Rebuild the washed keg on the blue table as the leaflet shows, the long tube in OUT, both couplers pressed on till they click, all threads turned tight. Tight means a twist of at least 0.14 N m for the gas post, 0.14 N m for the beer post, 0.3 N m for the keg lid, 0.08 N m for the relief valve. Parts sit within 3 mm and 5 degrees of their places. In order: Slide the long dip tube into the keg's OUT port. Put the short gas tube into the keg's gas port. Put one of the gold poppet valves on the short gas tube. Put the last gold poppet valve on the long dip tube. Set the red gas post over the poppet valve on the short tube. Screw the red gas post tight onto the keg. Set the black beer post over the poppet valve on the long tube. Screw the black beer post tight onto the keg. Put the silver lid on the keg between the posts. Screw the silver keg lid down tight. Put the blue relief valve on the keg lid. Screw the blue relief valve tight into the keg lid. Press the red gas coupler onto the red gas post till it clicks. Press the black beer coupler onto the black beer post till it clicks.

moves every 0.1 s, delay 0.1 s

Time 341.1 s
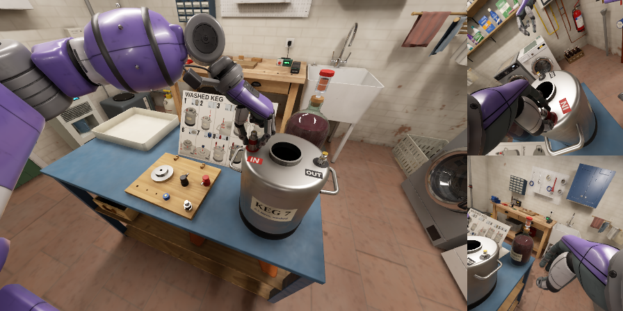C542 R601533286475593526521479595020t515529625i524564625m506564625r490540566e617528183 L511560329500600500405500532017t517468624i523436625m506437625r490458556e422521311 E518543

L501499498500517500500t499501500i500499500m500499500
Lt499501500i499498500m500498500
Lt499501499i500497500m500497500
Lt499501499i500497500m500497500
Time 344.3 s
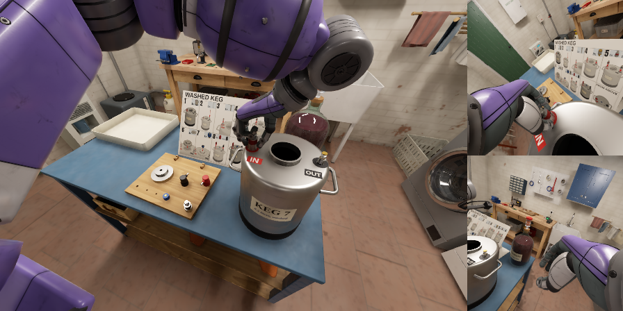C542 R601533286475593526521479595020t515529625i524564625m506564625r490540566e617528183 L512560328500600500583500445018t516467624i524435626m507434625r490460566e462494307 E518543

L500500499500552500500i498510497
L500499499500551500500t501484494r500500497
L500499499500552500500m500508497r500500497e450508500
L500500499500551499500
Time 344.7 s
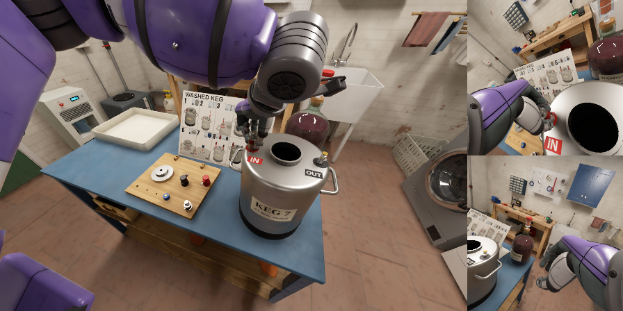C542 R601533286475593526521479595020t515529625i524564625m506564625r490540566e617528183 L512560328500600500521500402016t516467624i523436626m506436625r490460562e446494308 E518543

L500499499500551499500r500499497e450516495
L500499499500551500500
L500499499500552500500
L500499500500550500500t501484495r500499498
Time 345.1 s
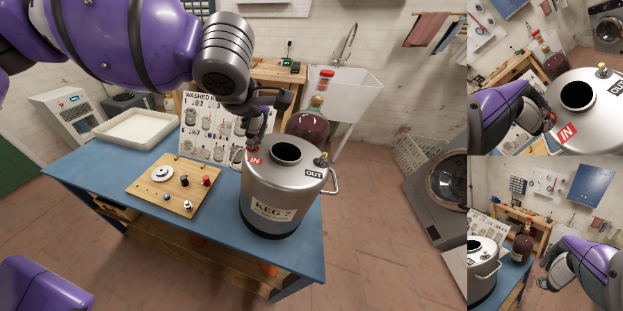C542 R601533286475593526521479595020t515529625i524564625m506564625r490540566e618528183 L511560328500600500447500415016t515467624i523436626m506436625r490459558e425501306 E518543

L501499500500548500500e480518497
L501499500500545500500
L501499500500546500500r500499499e499529508
L500499500500546500500
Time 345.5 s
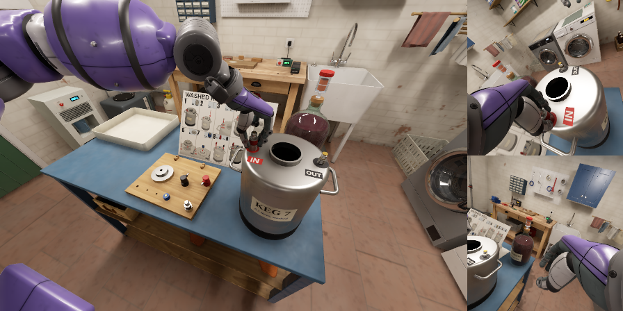C542 R601533286475593526521479595020t515529625i524564625m506564625r490540566e618528183 L511560328499600500402499479017t515468624i523437625m506437625r490458557e416514306 E518543

L500499500500548500500
L501499500500547500500t501487496i500506498m500505498
L501499500500535499500t500495499i500502500m500502500
L501499499500518500500t499500500i500499500m500499500
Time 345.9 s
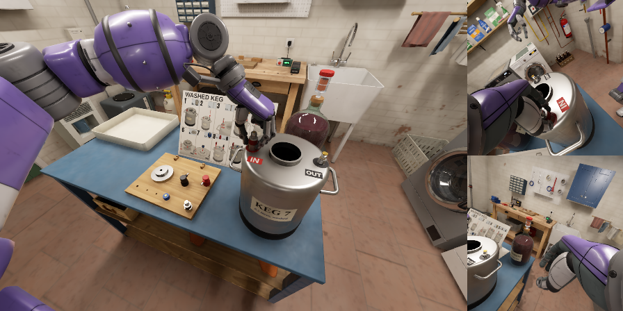C542 R601533286475593526521479595020t515529625i524564625m506564625r490540566e617528183 L511560329500600500407500537017t515469624i524437625m506437625r490457556e422521311 E518543

L501499499500507501500t499501500i499498500m500498500
Lt499501500i499498500m500497500
Lt499501499i500497500m500497500
Lt499503499i500496500m500496500
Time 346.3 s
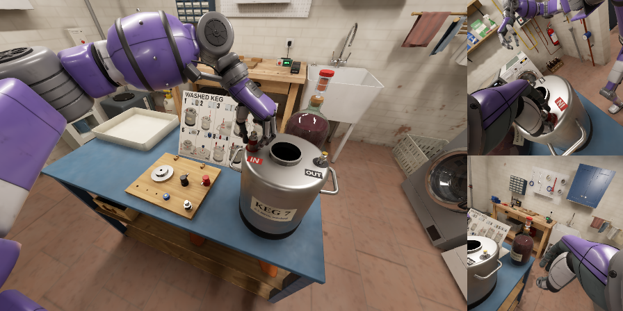C542 R601533286475593526521479595020t515529625i524564625m506564625r490540566e617528183 L511559329500600500411500546023t515472625i523435626m506434626r490457556e426522312 E518543

Li500498500m500498500
Li500499500
L500501500500496500500t500501500r500502504
L500501501500490500500r500503506
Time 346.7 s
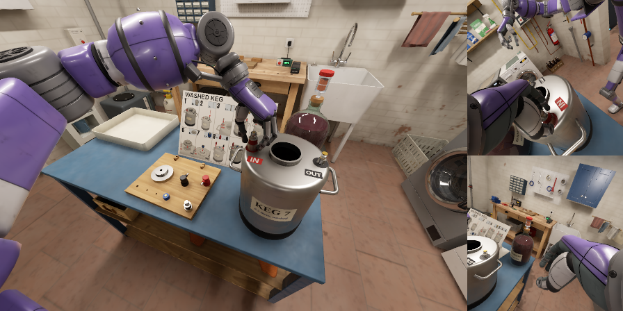C542 R601533286475593526521479595020t515529625i524564625m506564625r490540566e617528183 L512560329500600500411500545028t515474624i523432625m506432626r490457556e426522312 E518543

L500500501500473500500i501499500r500503507e482492492
Re501501501 L499500500500456500500r500501506
L499500499500451500500e475477484
L499500499500454499500
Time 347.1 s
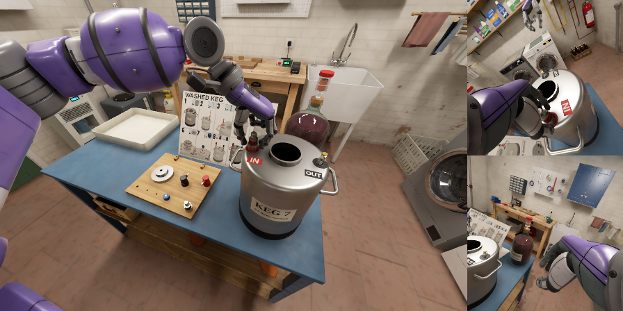C542 R601533286475593526521479595020t515529625i524564625m506564625r490540566e618528183 L511560329499600500400499499028t515475624i524432625m506432626r490460565e419519309 E518543

L500498499500456499500
L501500499499456500500e504478496
L501500499500456500500e515483502
L501500499500452500500
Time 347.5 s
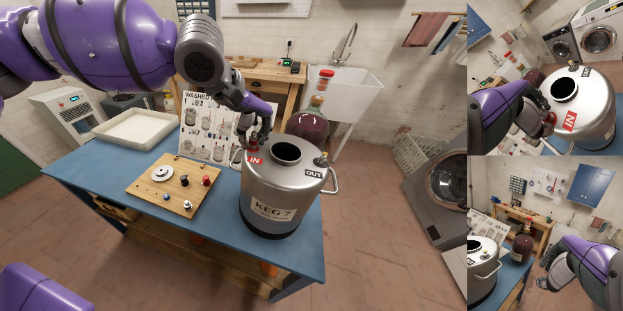C542 R601533286475593526521479595020t515529625i524564625m506564625r490540566e618528184 L511560329499600500422499437029t515475624i524432625m506432626r490460566e416509305 E518543

L501500499500447500500t500498500i500503500m501503500
L501500500500444500500t500495500i500505500m501506500e547477508
L501500500500447500500i500506500
L501500499500464500500t500496500i500505500m500501499
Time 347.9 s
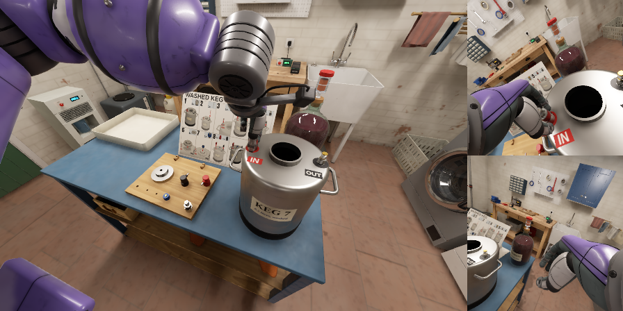C542 R601533286475593526521479595020t515529625i524564625m506564625r490540566e617528184 L511560328500600500489500401023t515472624i524435626m507434626r490460566e430502308 E518543

L500500499t500496500i499500500
Lt501493498i499505498m499507497
L499500499500501501500t502481493i498511496m499514495r500499498
L500500499500512501500t502476491i498515495m499515495r500500497
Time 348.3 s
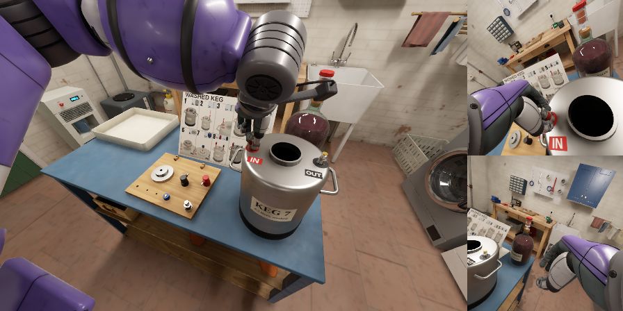C542 R601533286475593526521479595020t515529625i524564625m506564625r490540566e618528184 L512560328500600501509501400017t515468624i524437625m506436625r490460565e439499309 E518543

L500500499499526500500t503474489i497516494m499515494r500500497e474506497
L499500500499534499500t502479492i498513496m500512495r500500497
L499500500500535500500t502477491i498514496m500513495r500500497
L499500500500535500500t502475490i497515495m500514494e470513494
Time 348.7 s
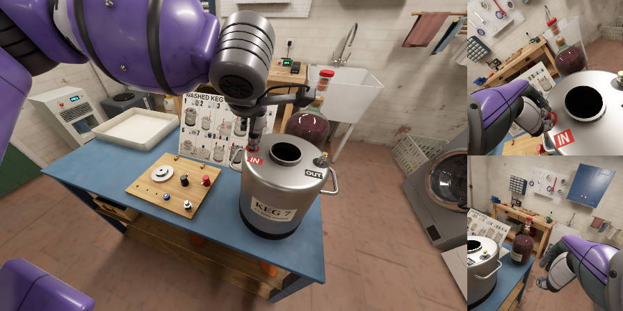C542 R601533286475593526521479595020t515529625i524564625m506564625r490540566e618528184 L511560328500600500465500406016t516467624i525438625m506437625r490459561e427504308 E518543

L500500500500534500500t502474489r500499497
L500500500500534500500t501480493i497512496m500511496
L500500500500533500500t500483493i499511496m500510496r500499497
L500500500500522499500t499487495i499508497m500507497
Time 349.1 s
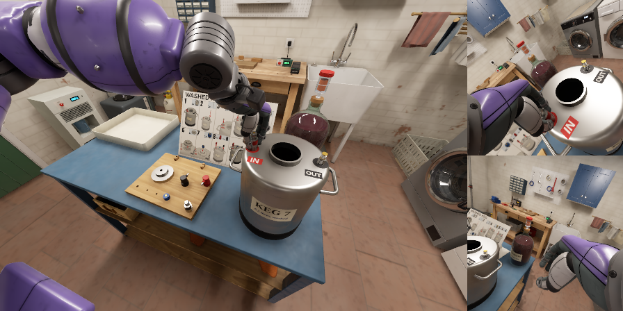C542 R601533286475593526521479595020t515529625i524564625m506564625r490540566e618528183 L511560329500600500424500435016t517468624i524437626m506437625r490458558e417510306 E518543

L500500500500509499500t497486495r500499498
L500499499500502500500t497483494i498510497m500508497
Lt497475490i498514495m500511495r500499499
L500500500500501500500t498472488i498515494m500513494
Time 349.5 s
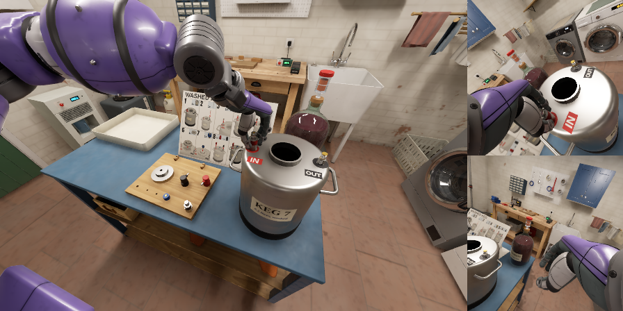C542 R601533286475593526521479595020t515529625i524564625m506564625r490540566e617528183 L511560329500600500420500441016t518468623i524438625m506438625r490457556e416511306 E518543

L500500500500512500500e498501499
L500499500500524500500t497473489i497514495
L500499500500519500500t496473489
Lt495474490
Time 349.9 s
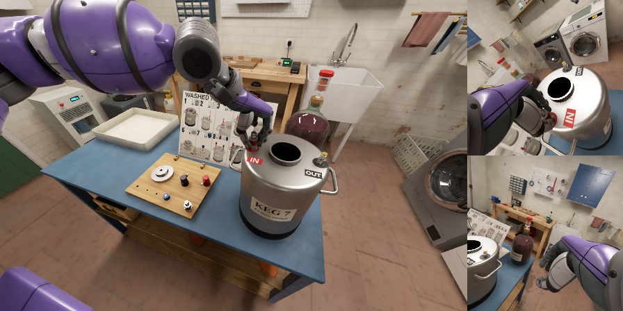C542 R601533286475593526521479595020t515529625i524564625m506564625r490540566e617528184 L511560329500600500409500459015t519468623i524438625m506438625r490457556e415512305 E518543

L500500500500502500500t494476490i498513495m500512495
Lt493478491i499512496m500511496
Lt492479491i499511496m500510496
Lt494484494i499508497m500508497
L500500500500504500500t497494498i499503499m500503499
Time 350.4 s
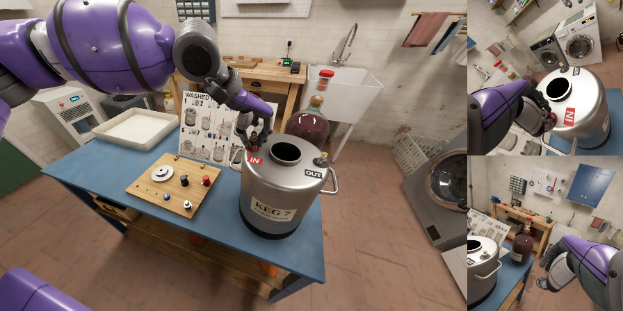C542 R601533286475593526521479595020t515529625i524564625m506564625r490540566e618528184 L511560329500600500408500461015t519468624i524438625m506438625r490457556e415513306 E518543

L500499500500507500500t500501500i499499500m500500499
L500499500500506500500t500501500i499499500m500499500
L500500500t499501500i500498500m500498500
L500500500500497500500t499502500i500498500m500498500
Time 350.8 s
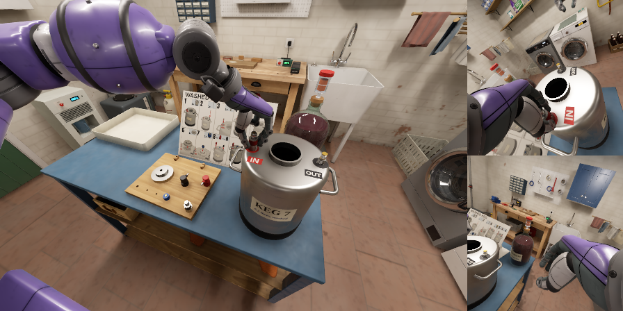C542 R601533286475593526521479595020t515529625i524564625m506564625r490540566e617528184 L511560329500600500405500468020t520470624i523436625m506436625r490457556e415514306 E518543

L500500500500491500500t499503500i500496500m500496500
L500500499500478500500t499503500i500498500
L500500499499465501500t499503500r500501502
L500501499499455501500t496497500i500504500m500505500r500503510e517488505
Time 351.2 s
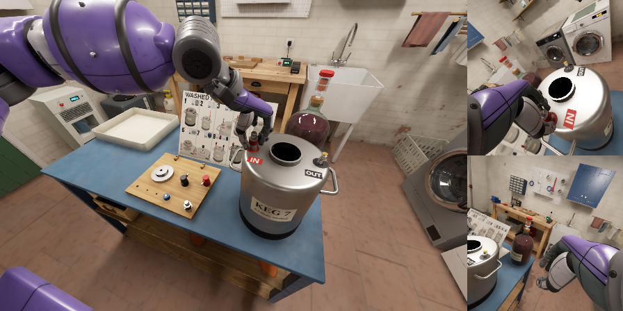C542 R601533286475593526521479595020t515529625i524564625m506564625r490540566e618528183 L511560329500600500416500446026t519473624i523433625m506432625r490457556e415512305 E518543

L501500499500450500500m500505500
L501499500501456499500i500504500m500505500
L500499500501476500500t499497500i500498500m500500499
L499500499500493500500t500502500i500501500m500502499
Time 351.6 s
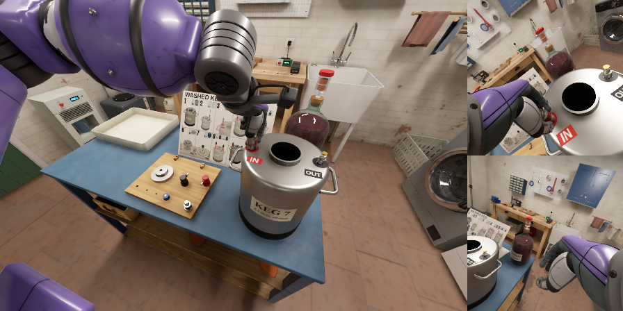C542 R601533286475593526521479595020t515529625i524564625m506564625r490540566e617528184 L511560328500600500464500407020t515471624i524436625m506435626r490460565e425506308 E518543

Lt501486496i499508498m500509497r500499499
L500500500500505500500t503470487i498518494m499518492r500500497
L500500500500516501500t505459478i496524490m498523488
L500500499500524500500r500500497
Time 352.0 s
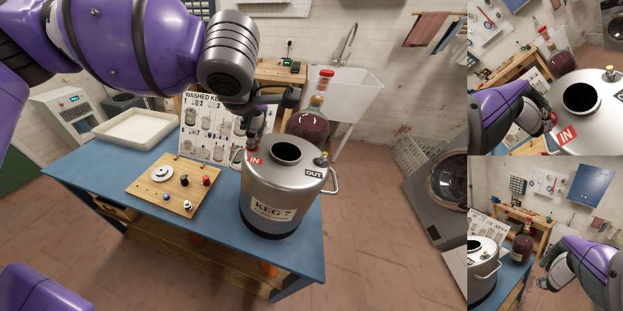C542 R601533286475593526521479595020t515529625i524564625m506564625r490540566e617528184 L511560328500600500461500408016t516468623i524437625m506437625r490460564e426506308 E518543

L500500500500527500500t504462480m499521490r500500497e481509495
L500500500500527500500t502464482i499522491m500519490
L500500501500527500500t499468485i500521492m502516492r500499497
L500500501500527499500t497472487i499519493m505512494r500499497
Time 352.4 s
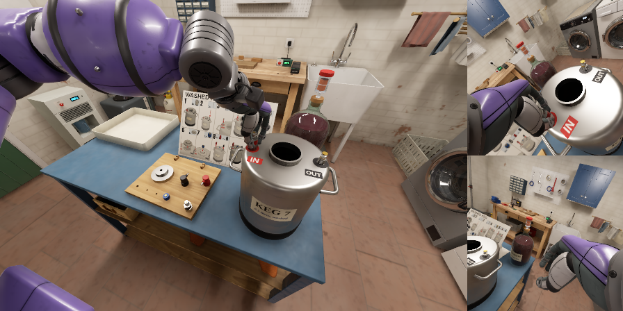C542 R601533286475593526521479595020t515529625i524564625m506564625r490540566e618528184 L511560329499600500425500433012t522465623i525437625m502440624r490460560e417511306 E518543

L502500500500527499500t492477490i497515495m503511495
L502500499500522500500t489481492i497513495m502508496r500499498e495504499
L503500498500512500500t488484494i497512496m502505497r500499498
Lt487487495i497511496m502503498
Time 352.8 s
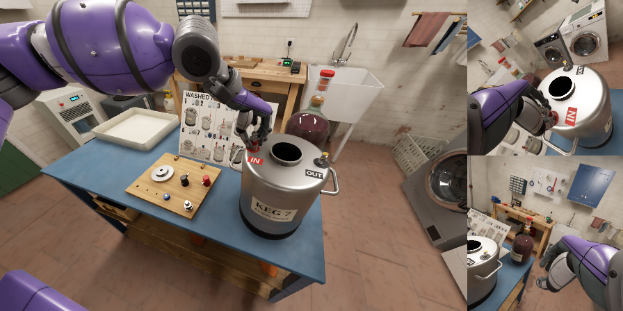C542 R601533286475593526521479595020t515529625i524564625m506564625r490540566e618528183 L511560329500600500410500457013t523466623i525435626m504441624r490458557e415514306 E518543

Lt487487495i497512496r500499499
Li498513496
Lt490488496i498510497m502501499
Lt491491497i499508498m502500500
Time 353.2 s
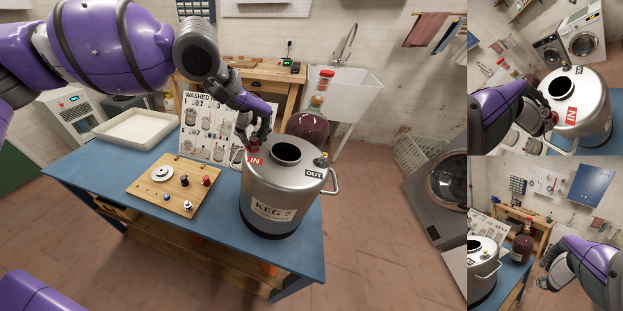C542 R601533286475593526521479595020t515529625i524564625m506564625r490540566e618528183 L511560329500600501409500458014t514467623i525435625m505441624r490457556e415514306 E518543

Lt502496499i499504499m500499500
Lt508500501i500499500m499501500
Lt509501500i500498500m499500499
Lt507501500i500497500m499499500
